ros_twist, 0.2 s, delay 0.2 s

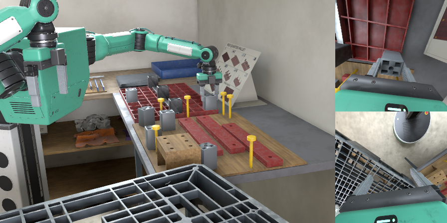R 327 -385 337, 0 0 -100, 0 100 0, 110. L 531 582 73, 0 -1 -100, 88 48 0, 56. Base. Camera 888 -1210 576, -29 91 -29, 96 29 -4

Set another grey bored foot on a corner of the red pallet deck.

right_twist: {linear: {x: -0.001, y: -0.002, z: 0.000}, angular: {x: 0.00, y: 0.00, z: 0.00}}
right_gripper: {position: 0.110}
left_twist: {linear: {x: 0.000, y: -0.002, z: -0.004}, angular: {x: 0.00, y: 0.00, z: 0.00}}
left_gripper: {position: 0.046}
cmd_vel: {linear: {x: 0.000, y: 0.000}, angular: {z: 0.00}}
